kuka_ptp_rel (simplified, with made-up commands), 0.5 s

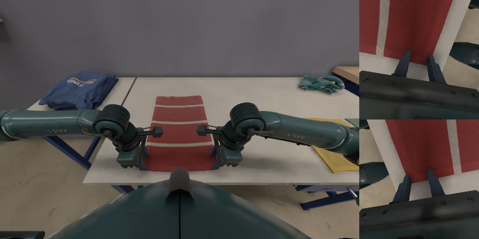R joints 65 48 -74 135 -103 91 -6, 304 -124 843, 0 14 -99, 100 0 0, 35. L joints 79 49 -90 136 -100 81 -4, 301 124 840, 0 -14 -99, -100 1 0, 36. Torso joints 318. Base. Head 0 46. Camera 110 0 1247, 70 0 -72, 0 -100 0

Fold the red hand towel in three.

R: PTP_REL {A1 -0.19, A2 -0.03, A3 -0.17, A4 -0.33, A5 -0.31, A6 -0.20, A7 -0.29}
L: PTP_REL {A1 -0.26, A2 -0.02, A3 -0.12, A4 -0.38, A5 0.02, A6 -0.15, A7 -0.09}
